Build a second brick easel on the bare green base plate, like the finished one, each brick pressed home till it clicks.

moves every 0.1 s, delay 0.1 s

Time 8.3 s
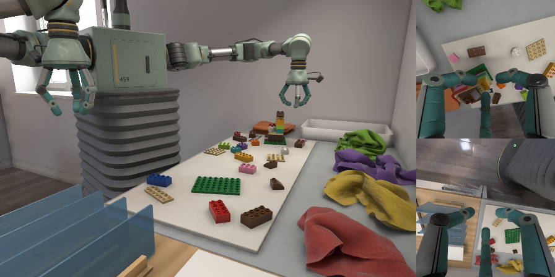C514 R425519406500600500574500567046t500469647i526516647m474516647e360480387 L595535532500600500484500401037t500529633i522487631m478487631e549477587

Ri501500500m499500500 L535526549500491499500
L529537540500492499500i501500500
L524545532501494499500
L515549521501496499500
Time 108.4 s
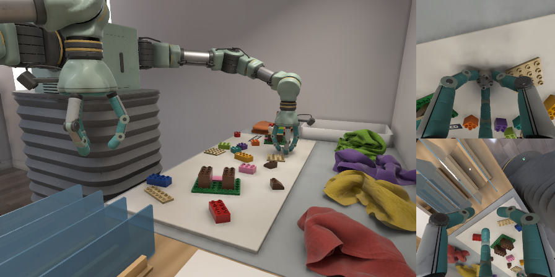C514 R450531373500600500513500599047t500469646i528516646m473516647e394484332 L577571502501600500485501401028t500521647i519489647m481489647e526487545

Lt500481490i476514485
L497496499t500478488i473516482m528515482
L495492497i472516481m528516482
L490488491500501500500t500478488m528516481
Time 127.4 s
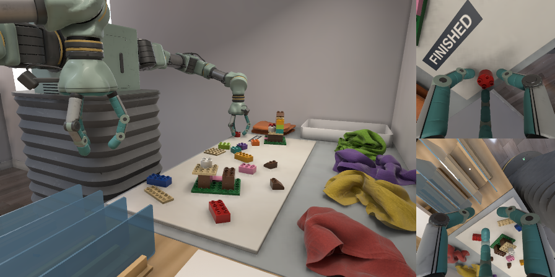C514 R450531373500600500513500599047t500469646i528516646m473516647e394484332 L538571574500600500436500423039t500527646i524486647m476486647e478489602

Lt500497499i495503498m505503498
Lt500491495i486508492m514508492
Lt500482491i476514485m524514485
L499496498t500478489i472516482m528515482
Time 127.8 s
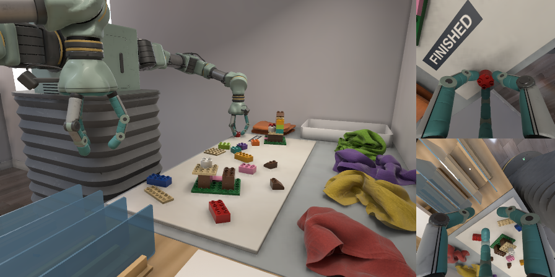C514 R450531373500600500513500599047t500469646i528516646m473516647e394484332 L538571574500600500436500423027t500522646i518490646m482490646e478489602

L498492497t500478489m527515482
L494487489i473515482m527515482
L489484477500499500500
L483482463i473516482
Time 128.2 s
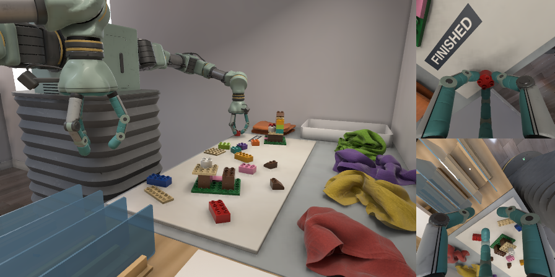C514 R450531374500600500513500599047t500469646i528516646m473516647e394484332 L538569572500600500436500423025t500521645i518490646m482490646e477489602

L479483451500498500500
L476485444
L474489441500498500500
L473492441
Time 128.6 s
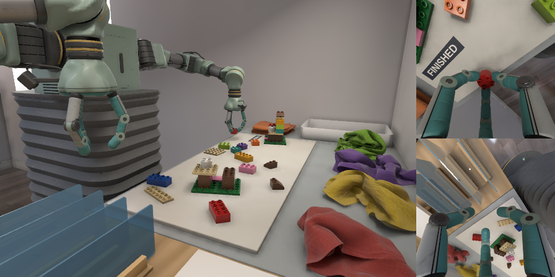C514 R450531373500600500513500599047t500469646i528516646m473516647e394484332 L530563554500600500437500422025t500521645i518490646m482490646e481487600

L473495441
L474497441499499500500
L474499440499498500500
L475501443e544491464
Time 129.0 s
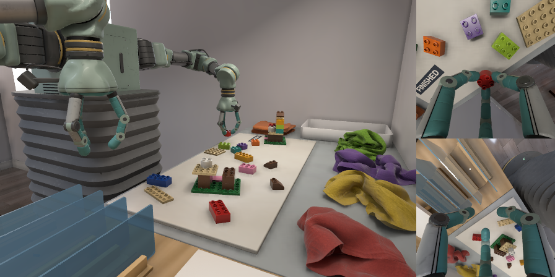C514 R450531373500600500513500599047t500469646i528516646m473516647e394484332 L521562532501600500439501421025t500521645i518490646m482490646e493484592

L476501447500498501500e544492459
L480504456e538494463
L484509466
L489511477499499500500
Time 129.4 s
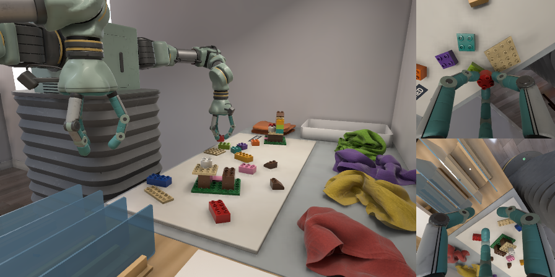C514 R450532373500600500513500599047t500469646i528516646m473516647e394484332 L513563514500600501440501420025t500521645i518490646m482490646e508482579

L493510487
L497507494
hold
L499501500
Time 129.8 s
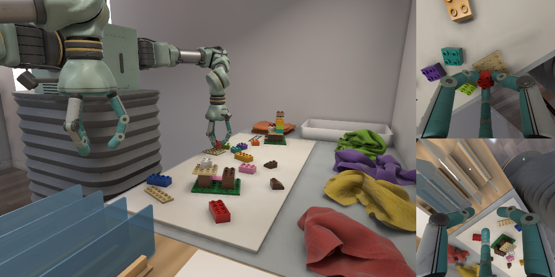C514 R450531373500600500513500599047t500469646i528516646m473516647e394484332 L511567509500600500441500420025t500521645i518490646m482490646e511484575

hold
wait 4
L500499501
hold
hold
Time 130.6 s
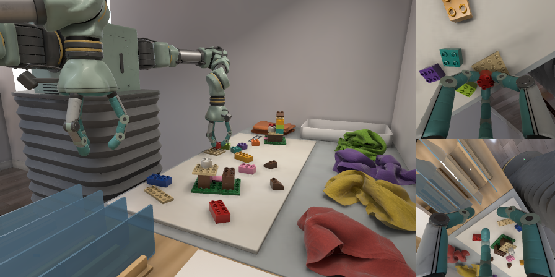C514 R450531373500600500513500599047t500469646i528516646m473516647e394484332 L511567509500600500441500420025t500521645i518490646m482490646e511484575

L499499501
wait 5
L499499501499501500500
L499500501498502500500
L499501501
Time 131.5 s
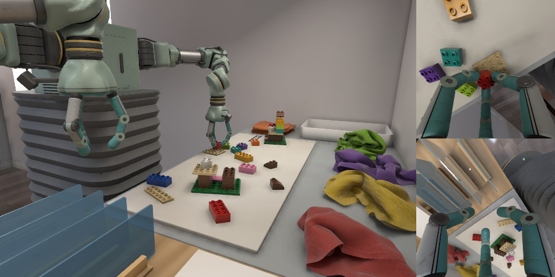C514 R450532373500600500513500599047t500469646i528516646m473516647e394484332 L511567509500600499440499420025t500521645i518490646m482490646e510484576

L499502501
L499502500
L499503500
L499504500t500478488m527514482
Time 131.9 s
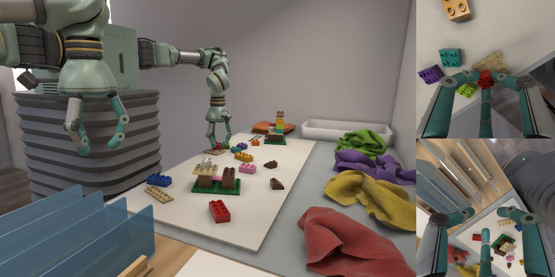C514 R450531373500600500513500599047t500469646i528516646m473516647e394484332 L511568509500600498439498421025t500521645i518490646m482490646e510485576

L499505501
L499505502
L499507502
L499509502
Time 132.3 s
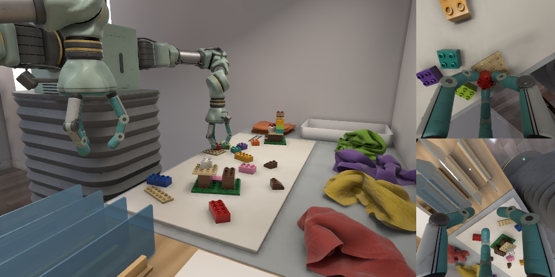C514 R449531373500600500513500599047t500469646i528516646m473516647e394484332 L511569509500600498439498421025t500520645i518490646m483490645e510485576

L499509502
L499509503
Lt500480489m527516482
hold
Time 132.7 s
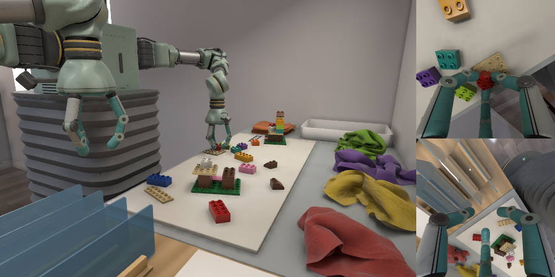C514 R449532373500600500513500599047t500469646i528516646m473516647e394484332 L511570509501600498439499421025t500520645i518489645m483490645e510485576

hold
L499503502
L499498500
L499494498
L499489494500499500500
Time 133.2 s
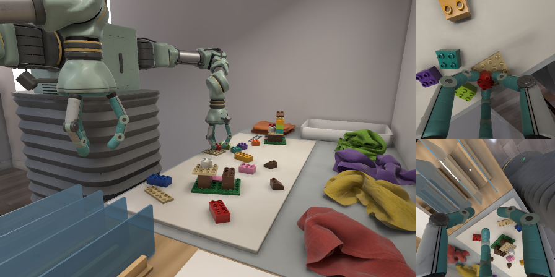C514 R450532373500600500513500599047t500469646i528516646m473516647e394484332 L511570509500600498439498421025t500521645i518490645m482490645e510485576

L500484484500497500500
L500481473500495500500
L501480460500493500500
L502481451500491500500
